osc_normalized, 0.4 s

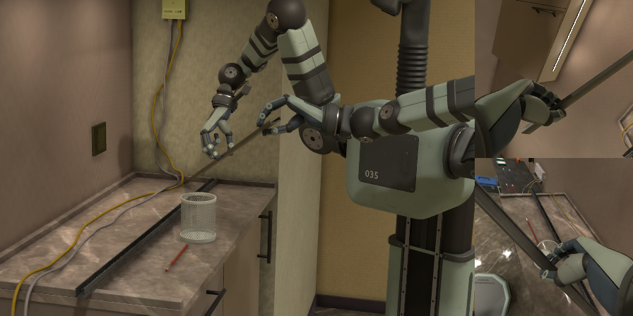R 220 -410 208, -7 45 -89, 85 -44 -29, 19, tips 13 23 104, 20 54 106, 5 55 105, -9 35 49. L 416 -112 341, 61 -61 -51, -19 52 -83, 7, tips 12 -28 105, 18 -49 105, 4 -46 106, -10 -47 102. Camera 1569 872 609, -72 -66 -22, -68 73 2

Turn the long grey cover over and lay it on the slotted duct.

[0.000, 0.000, 0.000, 0.000, 0.000, 0.000, 0.87, -0.001, -0.025, 0.006, 0.006, 0.012, 0.005, 0.000, 0.006, -0.003, 0.000, 0.000, 0.021, 0.000, 0.000, 0.000, 0.000, 0.000, 0.000, 0.88, 0.000, 0.022, 0.002, 0.000, 0.037, 0.001, 0.000, -0.012, -0.003, -0.001, 0.001, 0.002]
